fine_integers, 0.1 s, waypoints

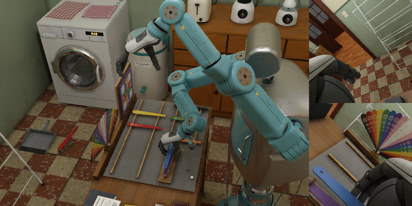R 427 -65 100, 3 -5 -100, 93 -35 4, 18, tips 16 30 124, 24 62 125, 7 63 125. L 534 51 636, 0 0 -100, -100 0 0, 96, tips 15 12 123, 21 -106 124, 4 -106 125. Base. Camera 574 944 1225, -7 -77 -63, -99 12 -4
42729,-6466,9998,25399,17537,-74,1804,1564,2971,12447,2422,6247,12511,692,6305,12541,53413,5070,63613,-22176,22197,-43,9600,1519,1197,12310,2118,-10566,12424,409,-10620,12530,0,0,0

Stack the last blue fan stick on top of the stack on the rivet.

42750,-6556,8335,25343,17708,-65,308,1544,3376,12371,2387,6017,12449,672,6149,12477,53411,5091,63620,-22221,22221,3,9600,1519,1197,12310,2118,-10566,12424,409,-10620,12530,-6,-2,-1
